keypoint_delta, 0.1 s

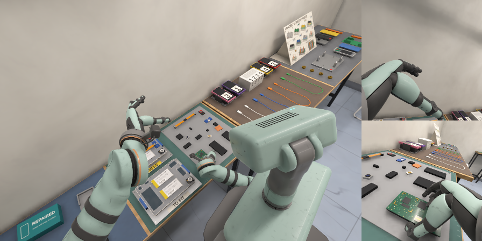R 63 922 578, -34 85 41, 76 -1 65, 44, tips 13 0 100, 13 78 101, 5 36 62. L -102 378 398, 54 37 75, 73 24 -64, 81, tips 13 10 103, 18 -89 104, 3 -89 105. Base. Camera 942, -5 73 68, 100 7 0

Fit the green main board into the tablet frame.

R498505502497500497503501503t499500500i500500500m500500500 L500500500500500500500500500 B500500500
